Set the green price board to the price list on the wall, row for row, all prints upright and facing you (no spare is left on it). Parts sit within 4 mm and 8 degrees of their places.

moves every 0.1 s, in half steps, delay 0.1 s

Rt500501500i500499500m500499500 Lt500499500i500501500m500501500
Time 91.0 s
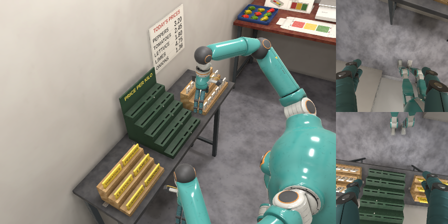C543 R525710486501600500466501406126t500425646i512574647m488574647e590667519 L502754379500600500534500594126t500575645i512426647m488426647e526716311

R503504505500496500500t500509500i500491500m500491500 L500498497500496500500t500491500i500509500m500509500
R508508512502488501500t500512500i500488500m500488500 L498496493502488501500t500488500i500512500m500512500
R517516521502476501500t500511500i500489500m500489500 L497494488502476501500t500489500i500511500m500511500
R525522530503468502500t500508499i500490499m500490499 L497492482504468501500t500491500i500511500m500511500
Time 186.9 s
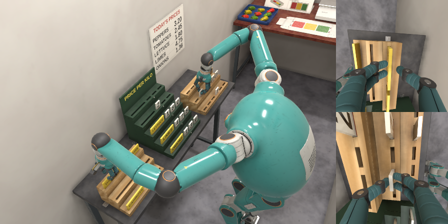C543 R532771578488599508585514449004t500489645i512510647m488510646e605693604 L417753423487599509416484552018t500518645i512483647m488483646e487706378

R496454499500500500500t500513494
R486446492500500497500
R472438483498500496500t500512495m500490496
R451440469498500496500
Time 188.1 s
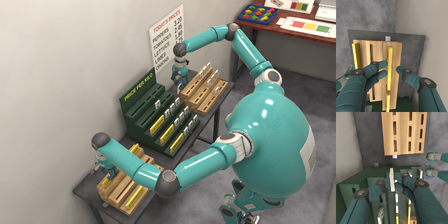C543 R497744556496600505585506448003t500490645i512510647m488511646e568681585 L417752423487599508416484552018t500518645i512483647m488483646e487706378

R421492452e427510431
R436500462498500499500e441512440
R450506470498500499500
R468510482
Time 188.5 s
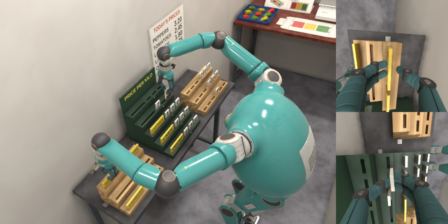C543 R480743546499600503585502448003t500490645i512510647m488511646e551684570 L417752423487599509416484552018t500518645i512483647m488483646e487706378

R485510490
R494504498
hold
hold
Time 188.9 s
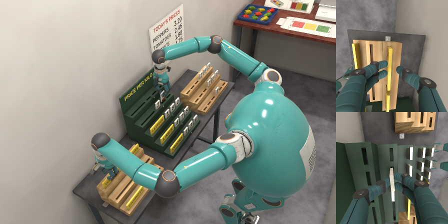C543 R476744543500600503585502448003t500490645i512510647m488511646e547686566 L417753423487599509416484552018t500518645i512483647m488483646e487706378

R499508502497504498500
R499514502497510495500
R499520502
R500524500
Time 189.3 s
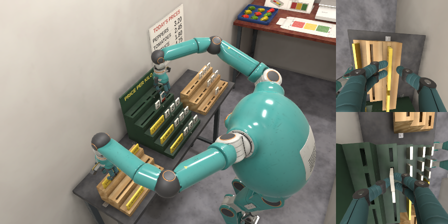C543 R476746543501600501584500445003t500490645i512510647m488511646e546687566 L417753423487599509416484552018t500518645i512483647m488483646e487706378

R502524501
R502518501
R500512500
hold
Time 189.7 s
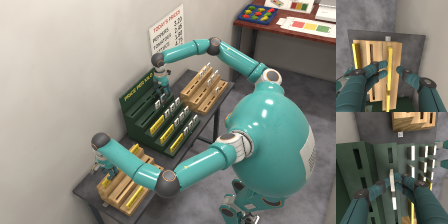C543 R476750544502600501583499444003t500490645i512510647m488511646e546689567 L417752423487599509416484552018t500518645i512483647m488483646e487706378

R500500500
hold
Rt500508497i500491497m500492497
Rt500503499i500497499m500497499
R500498500t500499500i500501500m500501500
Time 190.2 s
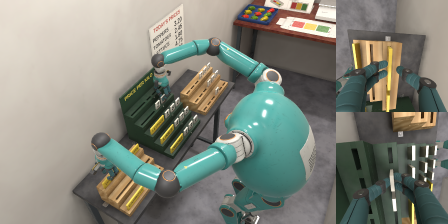C543 R476751544502600501583499444003t500490645i512510647m488511646e546690567 L417752423487599509416484552018t500518645i512483647m488483646e487706378

Rt500498500i500502500m500502500
R500498500t500497500i500503500m500504500
Rt500496500i500504500m500504500
R500496500t500495500i500505499m500505500
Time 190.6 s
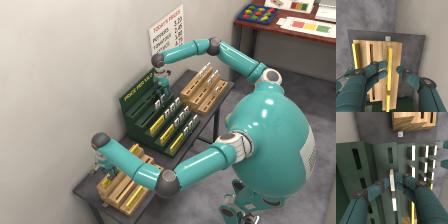C543 R476751544502600501583499444009t500487645i512513648m488514646e546690567 L417752423487599509416484552018t500518645i512483647m488483646e487706378

R500484500m500502500
R504470501t500497500m500501500
R516462512
R530460527500500503500e533470526
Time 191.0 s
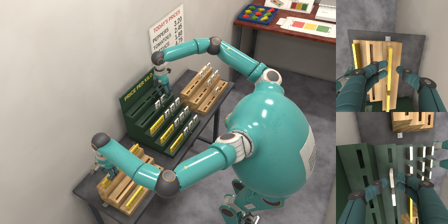C543 R476746544502600501583499444017t500483646i512517647m488517647e546688567 L417753423487599509416484552018t500518645i512483647m488483646e487706378

R554474548e556470552
R572492567500500503500e573478571
R578504575502498504500e583488576
R580512576e585496570
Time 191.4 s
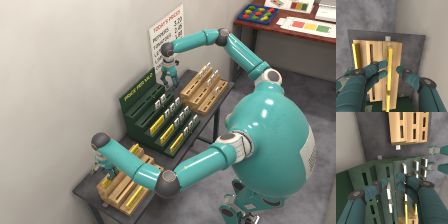C543 R489742556499600502583502444018t500482646i512517647m488517647e558683577 L417752423487599509416484552018t500518645i512483647m488483646e487706378

R578516575502498501500e587504564
R578518575502500501500e588508557
R578520575503500502500e588510550
R577520574503498502500e590514544
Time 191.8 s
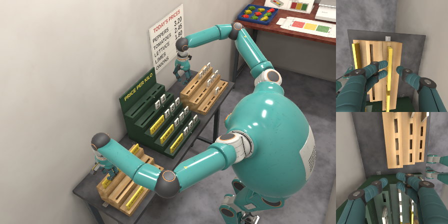C543 R506745572497600503584505445018t500482646i512517647m488517647e577683592 L417753423487599509416484552018t500518645i512483647m488483646e487707378

R577520574502498504500e592516538
R577524574e592520532
R577522574502500501500e592522525
R577526574503498502500e589528520
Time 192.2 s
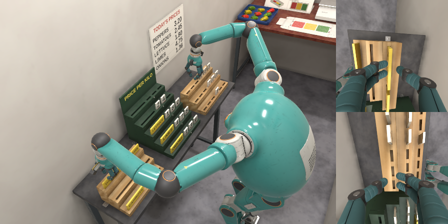C543 R523750588494600505584508446018t500482646i512517647m488517647e598687600 L417752423487599509416484552018t500518645i512483647m488483646e487706378

R577526574503498502500e590526513
R577522574502500504500
R576528571502500504500
R578528572
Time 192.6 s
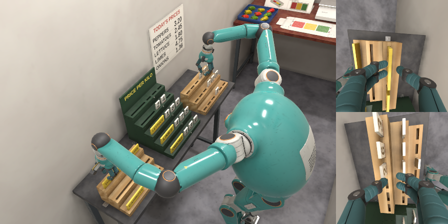C543 R539755604491599506584511447018t500482646i512517647m488517647e617692603 L417752423487599509416484552018t500518645i512483647m488483646e487706378

R573530569502498501500
R566528565503498502500
R553526552
R542522541502500501500
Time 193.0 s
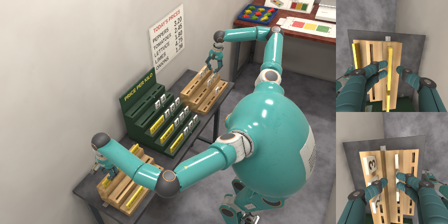C543 R554761619489599507585513448018t500482646i512517647m488517647e634698602 L417752423487599509416484552018t500518645i512483647m488483646e487706378

R526518526
R514512514502500501500
R506506505
hold
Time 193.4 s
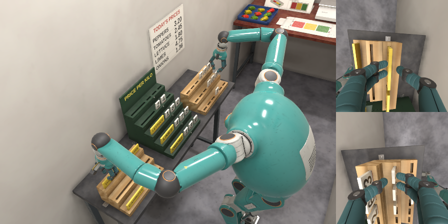C543 R559765624488599508584515449018t500482646i512517647m488517647e639700600 L417753423487599509416484552018t500518645i512483647m488483646e487706378

R500500500
hold
Rt500504500i500496500m500496500 L500502500t500496500i500505500m500504500
R500510500t500505500i500495500m500495500 L502512501
R500520500t500505500i500495500m500495500 L503522500t500496500i500506500m500504500
R500526500500502500500t500505500i500495500m500495500 L501526498t500496500i500506500m500505500
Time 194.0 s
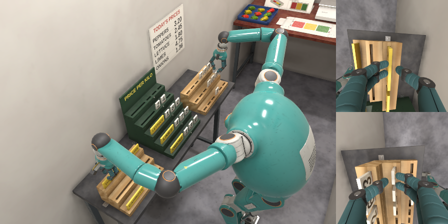C543 R560766624488599508584515449013t500485646i512515647m488514647e639700600 L417754423487599509416484552013t500515645i512486647m488485646e487707378

R497524500t500505500i500495500m500495500 L500524500t500496500i500506500
R500520500t500505500i500495500m500495500 L500520500t500496500i500506499m500505500
R500514500t500503499i500498499m500498499 L500514500t500501500i500501499m500505500
Rt500508496i500495497m500495497 Lt500498499i500503499m500501500
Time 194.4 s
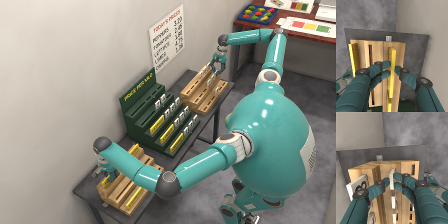C543 R560771624488599508584515448005t500488646i512511647m488511647e639700600 L417758423487599509416484552006t500513646i512490647m488489647e487707377

Rt500512493i500492495m500491495 L499502502t500493497i500506498m500503498
R500490500t500513493i500491496m500490496 L499492502t500487495i500509497m500505497
R500478500i500490496 L499480502t500485494i500511496m500508496
R500464500 L500464500i500511495
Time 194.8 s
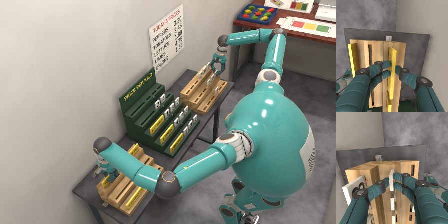C543 R560771624488599508584514448003t500490645i512510646m488510646e639700600 L417759423487599508416484552004t500512646i512491647m488491646e487707377

R497456500 L500454503i500512495m500509496
R491444495498500499500t500512495m500490496 L503442510501500498500t500488494
R483434486 L507432521500500497500
R465432470500500497500 L516432541498500496500
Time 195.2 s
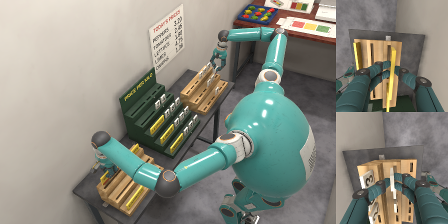C543 R559761624488599508584514448003t500490645i512510646m488510647e639699600 L418749424487599509416484552003t500511645i512491647m488490646e486706378

R449436454498500496500 L526440564499500494500
R437448444498500496500e440470508 L532454579
R431460439 L534468586500500497500
R430466437500500497500 L536478590499500494500
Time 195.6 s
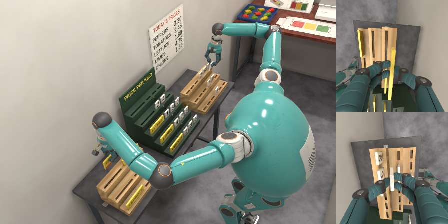C543 R549748615490599507584512448003t500490645i512510646m488510647e629695602 L423736436490599509416487552003t500511645i512491647m488490646e481705386

R427474434498498496500 L538486594499500494500
R424480434497498498500 L538490594501500496500
R424484434497500498500e419470489 L539494592501500496500e480490553
R426486433 L539498592499500494500e482482555
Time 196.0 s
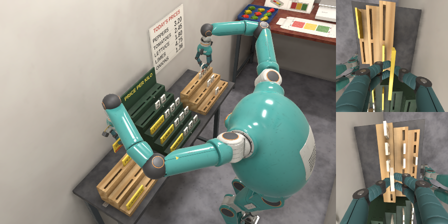C543 R533741600493600506585509448003t500490645i512510646m488510647e612689602 L431732456493599508415490552003t500511645i512491647m488490646e475706397

R426486433498500499500 L539500592e483486560
R427490434497500498500 L539504592501502496500e485488560
R426492433 L538506594501502496500e489486562
R424492432500500497500 L539508592501500496500
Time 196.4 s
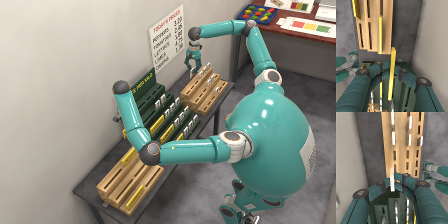C543 R517739586495600505585507448003t500490645i512510646m488510647e594684598 L440732476496600507415493553003t500511645i512491647m488490646e472703410

R426496433500500497500 L539512590499500494500
R424500434498500499500 L535516587499500494500
R424504434498500499500e419496451 L534522583501500496500
R427508434498500499500e420500446 L529528566
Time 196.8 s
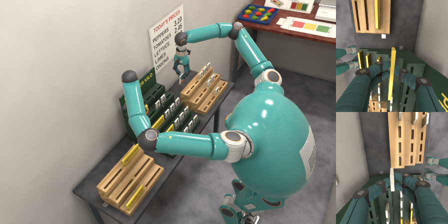C543 R500738571497600504585505448003t500490645i512510646m488510647e575682590 L448735496500600507415497553003t500511645i512491647m488490646e470702426

R432512438498500499500e427506447 L521528547501500498500
R445520451t500511495m500489495 L512522527
R461522466500500500500 L504514514501500498500
R476520478500500500500
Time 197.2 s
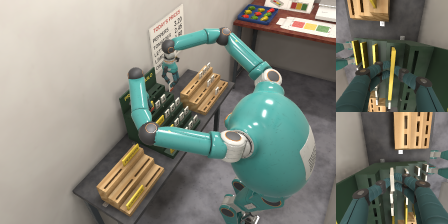C543 R486741558499600503585502448003t500490645i512510646m488510646e559683579 L453740507502600507415498553003t500511645i512491647m488490646e470704434

R487512490
R497506498
L500500500t500489496m500510496
hold
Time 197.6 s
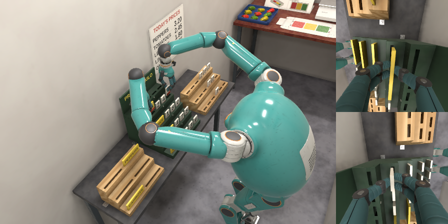C543 R483744555499600503585502448003t500490645i512510646m488510646e555685576 L453741508502600507415498553003t500511645i512491647m488490646e469705435

R500500500
hold
R500502500498500499500 L500502500497498500500
R500504500 L501504498496496499500
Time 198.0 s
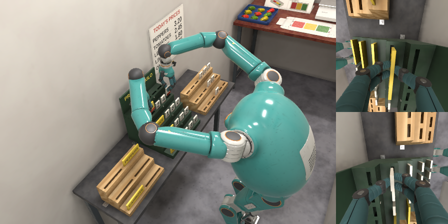C543 R483744555499600503585502448003t500490645i512510646m488510646e555685576 L453741508502600507415498553003t500511645i512491647m488490646e469705435

R500504500498500499500 L502508501
R500504500498498499500 L500512500
R500504500 L500516500
R500504500498500499500 L500514497
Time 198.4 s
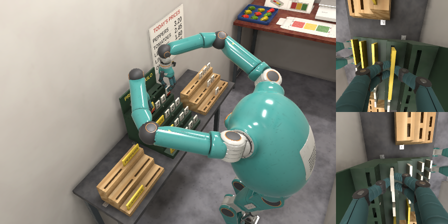C543 R483745555500600502585501448003t500490645i512510646m488510646e555686576 L453743508502600505414499551003t500511645i512491647m488490646e469705435

R500504500 L498510496
R500506500498500499500 L497508495
R500514500 L498510499496498502500
R500522500498500499500 L502514501495500503500
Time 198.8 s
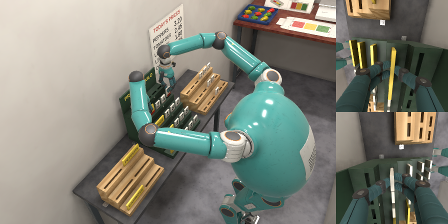C543 R483746555501600501585500448003t500490645i512510646m488510646e554687576 L453746507502600505414499551003t500511645i512491647m488490646e469706434

R500524500 L503514505493500505500
R500520500 L503512505491500505500
L503506502
hold
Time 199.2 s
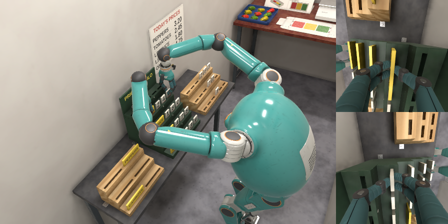C543 R483751555501600500586499448003t500490645i512510646m488510646e554689577 L453748508499600500414499551003t500511645i512491647m488490646e469707437

L500502500
hold
Rt500508497i500492498m500491497 Lt500492496i500509496m500508496
Rt500503499i500497499m500497499 Lt500497499i500503499m500503499
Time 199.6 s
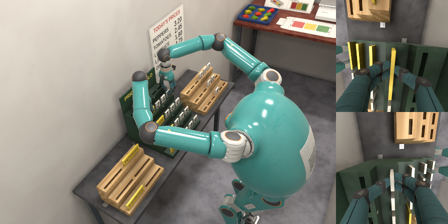C543 R483751555501600500586499448003t500490645i512510646m488510646e554689577 L453749508499600499414499551003t500511645i512491647m488490646e469707437

Rt500499500i500501500m500501500 L500500500t500501500i500499500m500499500
Rt500498500i500502500m500502500 Lt500502500i500498500m500498500
R500498500t500497500i500503500m500503500 Lt500503500i500497500m500497500
Rt500496500i500504500m500504500 Lt500504500i500496500m500496500
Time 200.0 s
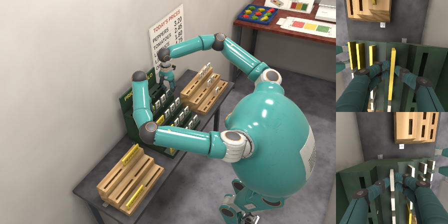C543 R483751555501600500586499448006t500488645i512512647m488512647e554689577 L453749508499600499414499551006t500512646i512489647m488489647e469707437

R500496500t500495500i500504500m500504500 L500496500t500506500i500493499m500495500
R500484500 L500482500t500504500i500495499
R503470502t500497500m500502500e507482495 L500470497
R514464514502500501500e517476504 L495462481502500501500
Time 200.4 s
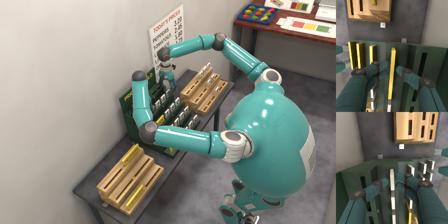C543 R483749555501600500585499448015t500484645i512516647m488516647e554689577 L453747508499600499414499551016t500518645i512484647m488484646e469706438

R531464532e534478522 L488462460502500504500e502472463
R547476553500500503500e553482540 L482476439502500504500e507470437
R560490569502500504500 L479496424502502504500
R566502578502500504500 L475508416503502505500
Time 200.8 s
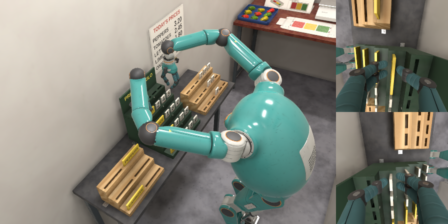C543 R489742562500600501585501448017t500482645i512516647m488517647e561684582 L451740500497600501414497551018t500518645i512483646m488483647e470701430

R564504577503500502500 L474510418503500505500
R564506577503500502500e573504543 L474512418502500504500
R565508575503500502500e577504538 L474514418502502504500
R565508575502500504500e579508535 L472516419503502505500
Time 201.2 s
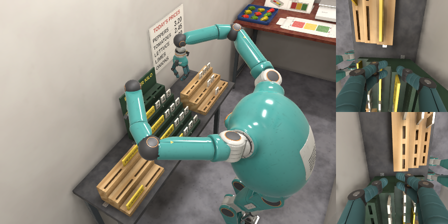C543 R503743579497600503585504448017t500482645i512516647m488517647e578685593 L445742482493600503415492552018t500518645i512483646m488483647e472702411

R566508578e577512531 L474518418503500505500
R566512578503500502500e574516526 L477524420503500502500
R564512577503500502500e575516521 L474526423503500502500
R564514577503500502500e573518517 L478526434502502504500
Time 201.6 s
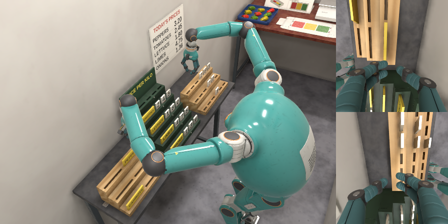C543 R517745596494600504585507448017t500482645i512516647m488517647e596687600 L440746464490599506415488552018t500518645i512483646m488483647e477703395

R564512577502500504500e570516512 L483522448502502504500
R566518578502500504500 L491524467500500503500
R564516577 L495516483
R562518573503500502500 L498506493502500501500
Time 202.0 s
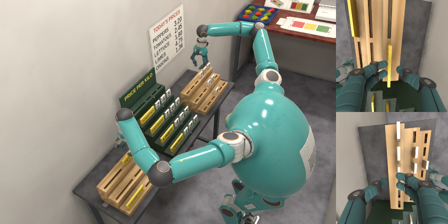C543 R531748612491599506585511448017t500482645i512516647m488517647e612691603 L436752453487599507416485552018t500518645i512483646m488483647e482704386

R559520570503500502500
R549520557503500502500
R536518544
R523516529502500501500
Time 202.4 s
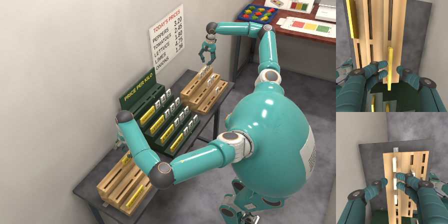C543 R544752627489599507585513449017t500482645i512516647m488517647e623696603 L436753452486599508416484552018t500518645i512483646m488483647e483704384

R513512516
R505506507
hold
R500500500
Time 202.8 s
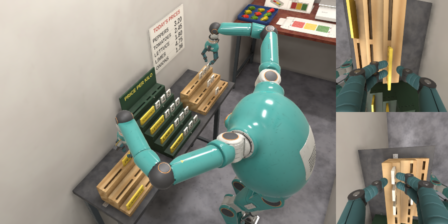C543 R547754632488599508585514449017t500482645i512516647m488517647e626697603 L435753452487599508416484552018t500518645i512483646m488483647e482704384

hold
R500502500t500504500i500495500m500495500
R500510500500502500500t500505500i500494500
R500520500t500505500m500494500
R500526500t500505500i500494500m500494500
R500526500t500505500i500494500m500494500
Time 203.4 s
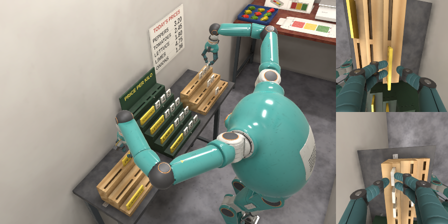C543 R547757632488599508584514448009t500486645i512512647m488512647e626697603 L435753452487599508416484552018t500518645i512483646m488483647e482704384

R500520500t500500501i500494500m500494500
R500514500t500505498i500496498m500496498
Rt500510495i500494496m500494496
Rt500516492i500492495m500492495
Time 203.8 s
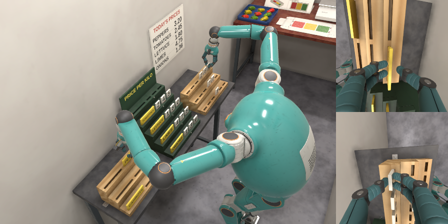C543 R547761632488599508584514448005t500486647i512508648m488509648e626698604 L436753452487599508416484552018t500518645i512483646m488483647e482704384

R500490500t500514493
R500478500i500490496m500490496
R499464502
R497456500
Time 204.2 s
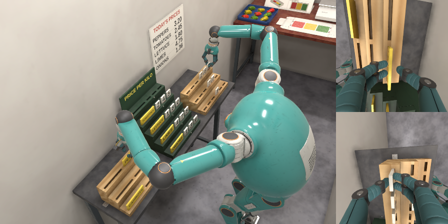C543 R547759631488599508584514448003t500489645i512509646m488509646e626698604 L435753452487599508416484552018t500518645i512483646m488483647e482704384

R492442494e497482495
R487432484502500501500
R471426469
R453432453
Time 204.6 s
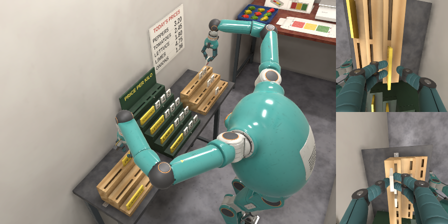C543 R546747630488599509584515448003t500489645i512509647m488509646e625695603 L435752452486599508416484552018t500518645i512483646m488483647e483704384

R441442440
R434458432e447472493
R432468428
R431474427
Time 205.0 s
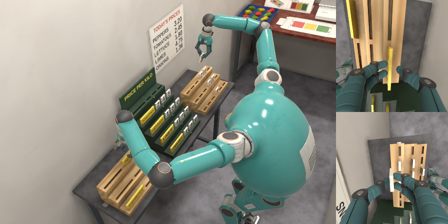C543 R534734618488599509584515448003t500489645i512509647m488509646e615689602 L435753452487599508416484552018t500518645i512483646m488483647e482704385

R429482425500500503500
R429488425e434476483
R429490425
R427490424
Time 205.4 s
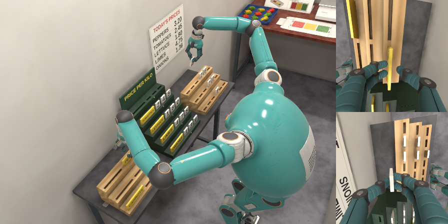C543 R519730602487599509584516448003t500489645i512509647m488509646e601684599 L435753452486599508416484552018t500518645i512483646m488483647e482704384

R427496424
R429498425502500501500e425482466
R429498425e426484461
R427496424e424490457
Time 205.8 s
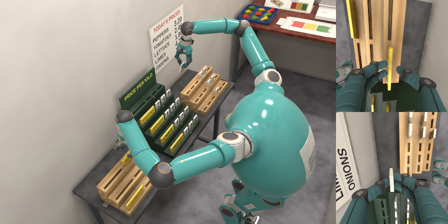C543 R503729585487599510584516448003t500489645i512509647m488509646e584681593 L435753452487599508416484552018t500518645i512483646m488483647e482704384

R427500424e425494453
R427502424e426494446
R429502425
R429504425502500501500
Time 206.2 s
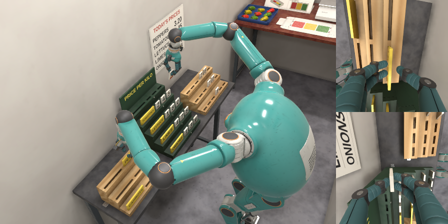C543 R487729569487599510584517448003t500489645i512509647m488509646e567679583 L435753452487599508416484552018t500518645i512483646m488483647e482704384

R429506425
R429508425e432510422
R432510428
R436510433
